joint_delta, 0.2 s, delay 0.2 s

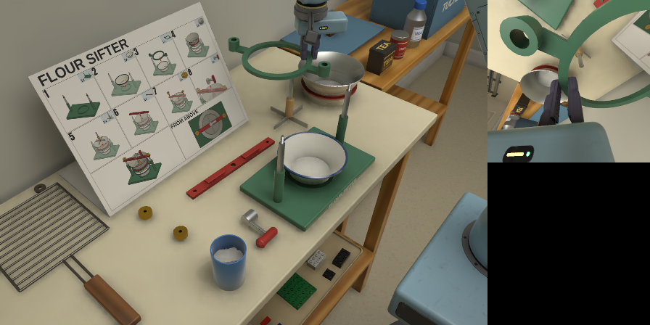R joints 0 29 -10 90 -15 72 10, 588 -56 1010, 0 0 -100, 65 76 0, 12. Torso joints 478. Camera 101 701 1509, 49 -55 -68, -75 -66 0

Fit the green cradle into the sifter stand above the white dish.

R516436565554460507284489
